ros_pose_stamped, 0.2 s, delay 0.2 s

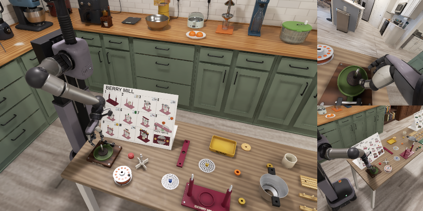R 428 -323 95, 40 -12 -91, -28 -96 1, 23, tips 13 15 104, 12 64 105, 5 36 62, -8 34 55. Base. Camera 1037 -806 921, -36 68 -64, 89 46 -1
pose: {position: {x: 0.4280, y: -0.3235, z: 0.0948}, orientation: {x: 0.967, y: -0.137, z: 0.211, w: 0.034}}
gripper: {position: 0.0229}
thumb: {thumb_x: 0.0129, thumb_y: 0.0147, thumb_z: 0.1041}
index: {index_x: 0.0124, index_y: 0.0641, index_z: 0.1052}
middle: {middle_x: 0.0053, middle_y: 0.0363, middle_z: 0.0621}
ring: {ring_x: -0.0083, ring_y: 0.0339, ring_z: 0.0552}
base: {forward: 0.0000, left: 0.0000, turn_left: 0.000}

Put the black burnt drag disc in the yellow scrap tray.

pose: {position: {x: 0.4398, y: -0.3261, z: 0.0657}, orientation: {x: 0.967, y: -0.138, z: 0.213, w: 0.030}}
gripper: {position: 0.0391}
thumb: {thumb_x: 0.0129, thumb_y: 0.0037, thumb_z: 0.1041}
index: {index_x: 0.0124, index_y: 0.0751, index_z: 0.1052}
middle: {middle_x: 0.0053, middle_y: 0.0364, middle_z: 0.0622}
ring: {ring_x: -0.0083, ring_y: 0.0338, ring_z: 0.0549}
